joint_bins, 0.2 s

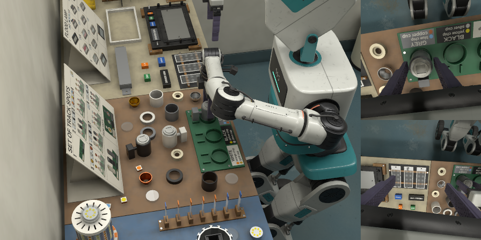R joints 147 78 -111 117 -63 115 -137, 310 -370 268, 0 0 -100, 0 100 0, 128. L joints 103 -11 -103 85 -76 76 -83, 350 -131 62, 0 0 -100, -8 100 0, 65. Torso joints 279. Base. Camera 571 1162 1422, -6 -67 -74, -100 9 0

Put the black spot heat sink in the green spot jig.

128 128 128 128 128 128 128 255 129 128 129 128 129 129 128 130 128 128 128 128
